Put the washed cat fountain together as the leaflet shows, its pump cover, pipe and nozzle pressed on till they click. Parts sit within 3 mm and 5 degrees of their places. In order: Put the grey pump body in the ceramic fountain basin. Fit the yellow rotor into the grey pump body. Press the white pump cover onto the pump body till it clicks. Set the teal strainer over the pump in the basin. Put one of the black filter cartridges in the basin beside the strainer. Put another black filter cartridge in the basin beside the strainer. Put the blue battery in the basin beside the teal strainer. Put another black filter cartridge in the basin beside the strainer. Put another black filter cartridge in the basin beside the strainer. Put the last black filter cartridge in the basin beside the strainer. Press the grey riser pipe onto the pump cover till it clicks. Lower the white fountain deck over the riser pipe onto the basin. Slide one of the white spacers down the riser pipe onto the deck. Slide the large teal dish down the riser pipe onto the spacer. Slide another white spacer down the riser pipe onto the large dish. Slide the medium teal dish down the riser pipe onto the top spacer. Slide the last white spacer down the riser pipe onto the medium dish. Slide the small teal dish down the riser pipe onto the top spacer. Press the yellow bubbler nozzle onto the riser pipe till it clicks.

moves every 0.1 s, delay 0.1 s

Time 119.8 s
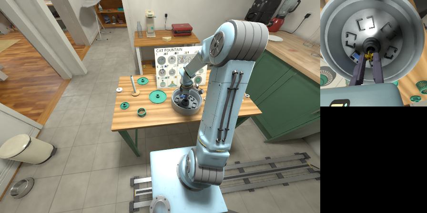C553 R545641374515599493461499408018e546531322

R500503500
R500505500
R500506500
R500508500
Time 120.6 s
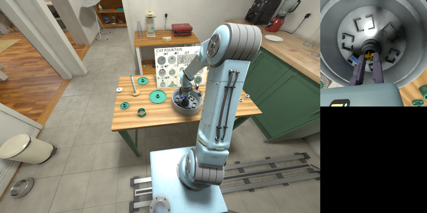C553 R545647374515599492461499408018e546533326

hold
hold
hold
R500500500500500500510
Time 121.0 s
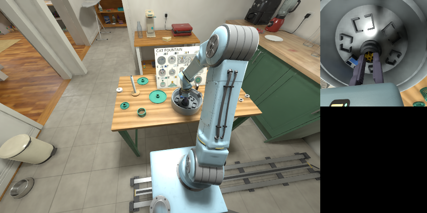C553 R545648374515599492461499408018e546534326

R500500500500500500509
hold
hold
hold
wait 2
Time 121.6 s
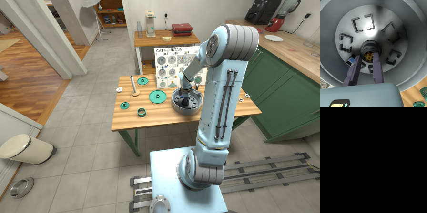C553 R545648374515599492461499408028e546534326

hold
hold
hold
R500492499
R499484498
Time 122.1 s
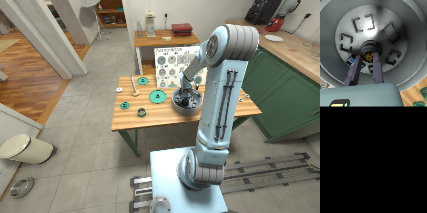C553 R545646374515599492461499408027e546533325

R498476497500499500500
R494472498500498500500
R481474495499493498500
R466480491499486497532
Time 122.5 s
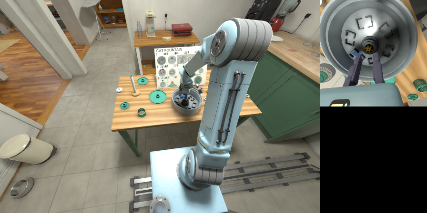C553 R541635373517598493466499406027e543528318

R454487488499482497500
R450493486499480496500
R446497487499479496500
R445498488500479496500
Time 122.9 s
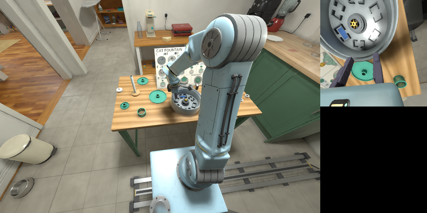C553 R516631366524597499499499400059e534526313

R446499489500478496500
R444500492500477496500
R444501498501477496500
R443500503502477496500
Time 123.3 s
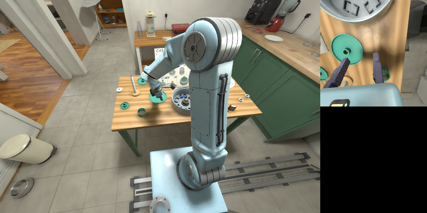C553 R495631364529595508529499404059e523528314

R444500510502477496500
R444500515502476496500
R445500522502476496500
R447500527503476496500
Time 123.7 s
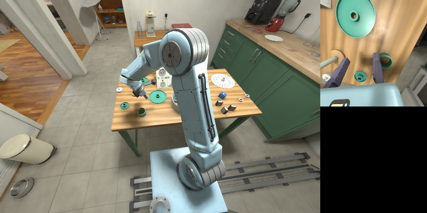C553 R470631370529593521562499421059e510535320

R450500533504477497500
R451500538504478498500
R453500541503478498500
R454501543504478498500
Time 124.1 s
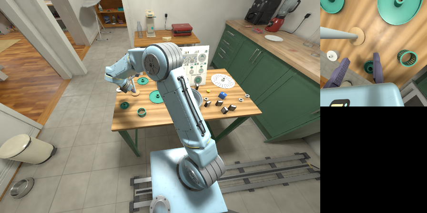C553 R448631386523591535585499447059e498547328

R455503543504479498500
R456507543504479499500
R459513539504481500500
R465518534504484500500
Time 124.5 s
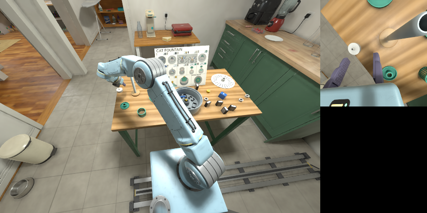C553 R429635404513588545597499475059e486564335

R476524523503489500500
R487527514502493500500e492527511
R495522507
R499515503
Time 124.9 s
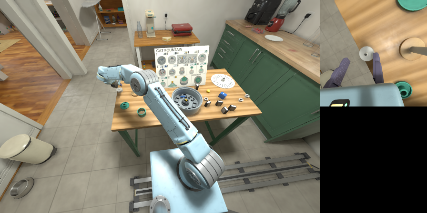C553 R422645410508587549599499486059e482576339

R500506501
hold
hold
hold
hold
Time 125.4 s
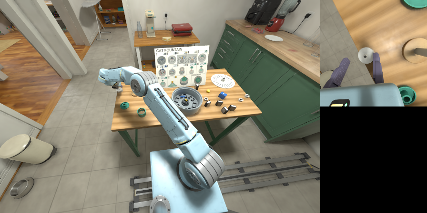C553 R422647411507587549599499486059e481577340

R502506501499499500500
R503512502
R501517502
R499519500
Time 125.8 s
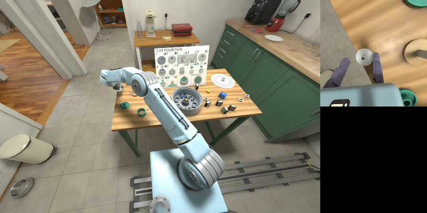C553 R423651411507587548599499487059e482579341

R498517499
R499512500
R500506500
R500502500500500501500
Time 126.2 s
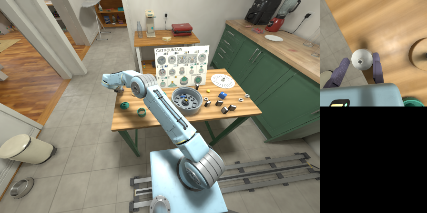C553 R422657411507587549599499487059e481582341

hold
hold
R500500500500500500479
hold
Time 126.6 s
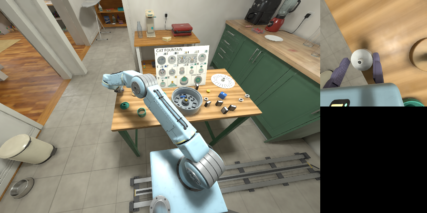C553 R422657411506587549599500487057e481582342

hold
hold
hold
hold
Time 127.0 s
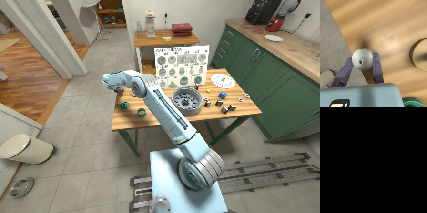C553 R422657411506587549599500487047e481582342

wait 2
R500491500
R501479499
R506464495500502500500
R512456490500504500500
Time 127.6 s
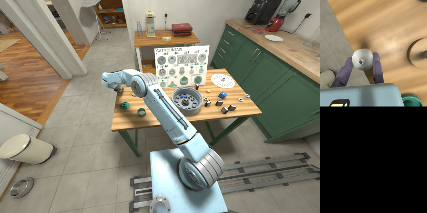C553 R423650411507587549599500486047e482576340

R523456479500508500500
R534464469500512500500e525450483
R542475462500514499500
R546485458499516499500
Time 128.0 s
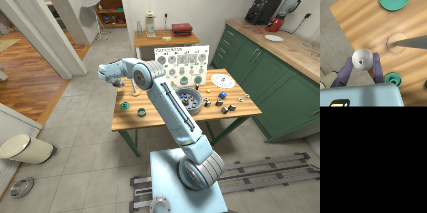C553 R434633400513587548596501473047e492555332

R548493455499517500500
R549498455500517500500
R553501457500518500500
R553501461499518500500
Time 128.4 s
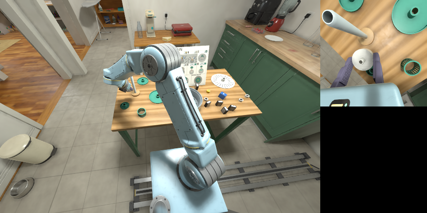C553 R455630381524587543587501450047e503539321

R556501466499518499500
R560501471499519499500
R561501478499519500500
R562501485500518500500
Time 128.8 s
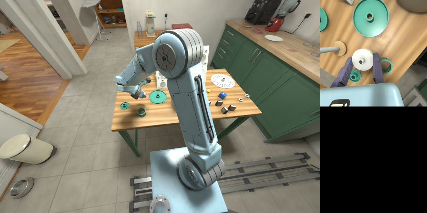C553 R480630367535587535570500429047e513529313

R563500492500518500500
R562500498499518500500
R562501504499518500500
R562501507500517500500
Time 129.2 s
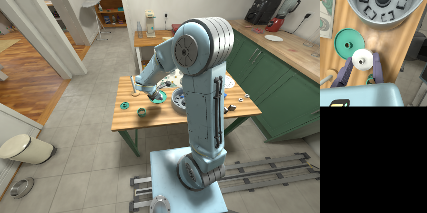C553 R508630364543587523548500412047e524525309

R560502509500516500500
R558505510500516499500
R554510510500515499500e519505514
R549516509500513500500
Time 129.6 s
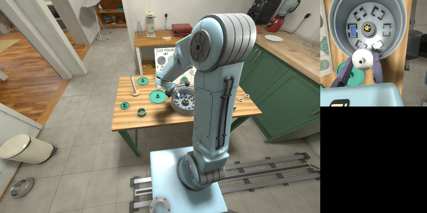C553 R534632368548587512525499403047e532526313

R535522506500509500500
R521527504500506500500
R509523502
R502515501
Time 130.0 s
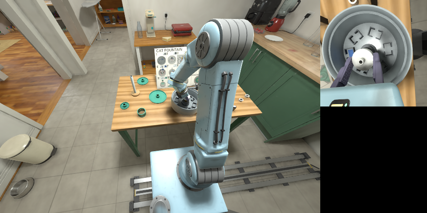C553 R548642370549587505512499401047e535531322

R499507500
hold
hold
hold
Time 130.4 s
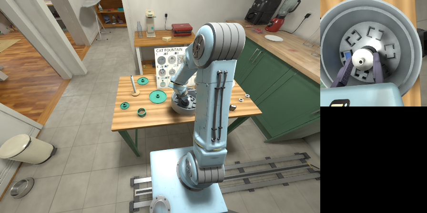C553 R548644371549587506512499401047e535532323

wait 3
R500502500
R500503500
R500503501
R500503501
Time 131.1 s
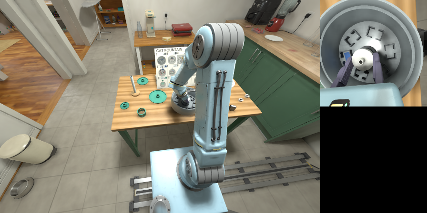C553 R548645371549587505512499401047e535532324

R500505500
R500506500
R500505500
R500505500
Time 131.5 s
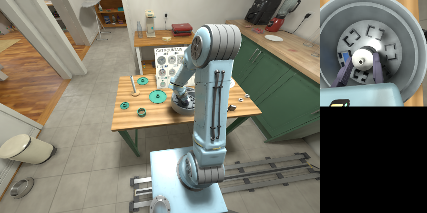C553 R548647371549587506512499401047e534533325

hold
hold
R501506500
R501508500498500501500
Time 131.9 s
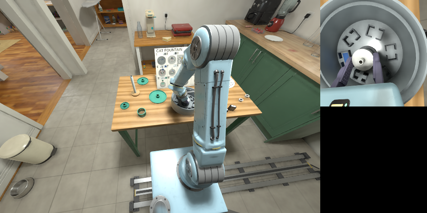C553 R548648371549587506512500401047e534533326

R502509500497500501500
R502510500496500500500
hold
hold
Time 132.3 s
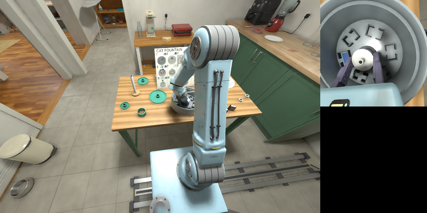C553 R548648371549587505512499401047e534534326

hold
R501506500498500501500
R501503500499500500500
R500500500500500500500
R500497500
